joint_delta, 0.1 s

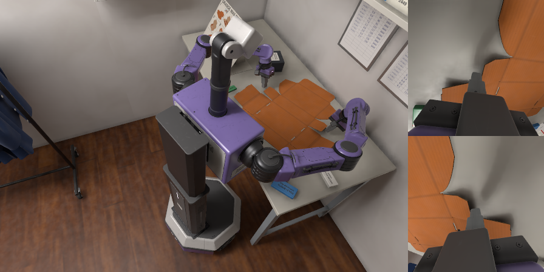R joints 90 35 76 61 -44 -89 43, 630 -232 42, -2 23 -97, 7 -97 -23, 0. L joints 90 40 78 75 -51 -84 60, 600 198 40, 1 -23 -97, 6 -97 23, 0. Torso joints 698. Base. Camera -363 -432 1086, 36 44 -82, 79 -62 1

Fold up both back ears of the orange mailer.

R454509526471526531433501 L451524527493503558434500 B500500500
